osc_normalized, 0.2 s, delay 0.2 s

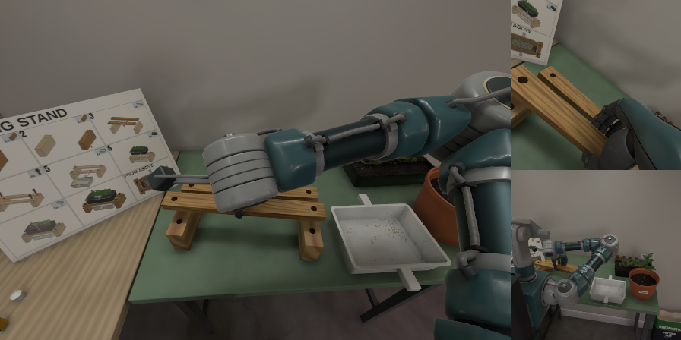R 400 14 130, 1 0 -100, 100 -4 1, 33, tips 16 24 124, 21 72 125, 4 71 124, -12 69 122, -27 69 109. Base. Head -3 43. Camera 136 -7 476, 73 -4 -68, -5 -100 0

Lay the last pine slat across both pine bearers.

[-0.007, -0.001, -0.041, 0.000, 0.000, 0.000, 0.62, 0.000, 0.000, 0.000, 0.000, 0.000, 0.000, 0.000, 0.000, 0.000, 0.000, 0.000, 0.000, 0.000, 0.000, 0.000, 0.000, 0.000, 0.000, 0.000, 0.000]
